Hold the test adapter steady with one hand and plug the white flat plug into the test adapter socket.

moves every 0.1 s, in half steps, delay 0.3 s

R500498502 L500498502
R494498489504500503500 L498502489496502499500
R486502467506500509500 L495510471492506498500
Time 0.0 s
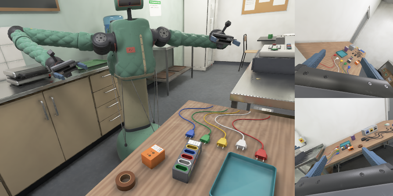C523 R411544451574509433433518428110e282498568 L600529483489507401403477510110e659550649

R480504445511498514500 L493516450486508497500
R478506426515498517500 L490518435480510496496
R476510414519500520500 L488524426474510495500
R477512408520498524500 L489524420472510497493
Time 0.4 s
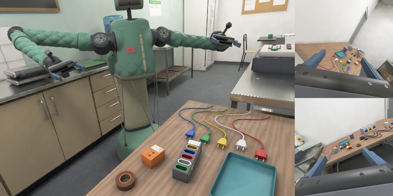C523 R409545444574517434432517428110e282502565 L599531477485501401403479514110e658559643

R479510406520498524500 L489528418472510499500
R488508406520500524500 L487528422472510499493
R496512404522500525500 L487532422476512499500
R506514405522500525497 L489534420482510499492
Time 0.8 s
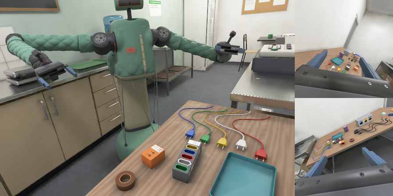C523 R404549421570540441431516430110e283513552 L596538457476481405405486527093e651581626

R517514410520500524500 L488534422486508497500
R529512414518500524500 L488536424493510497500
R540514418518500524500 L492538425501510494492
R551514424518498524500 L492542427508510491500
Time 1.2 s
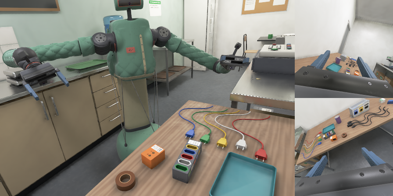C523 R405552402562559448429515431107e293537529 L593545441469470410407491535085e642595608

R559514436518498524497 L489542431514508489492
R564512445518500522500 L489540439521508488500
R564512453516500521500 L494538448523508486494
R564514462514500521500 L496534456523506486500
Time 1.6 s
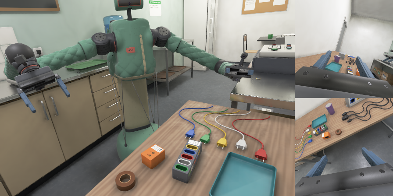C523 R415557385551575459428513432104e313552504 L590555423461476411409495542069e643586594

R566514466514498521500 L495532462523506486500e517396446
R569514469515498519500 L496530467523506484494e509398443
R570514473515500519497 L498530469525504485500
R571516479515500519500 L497528473525504486494
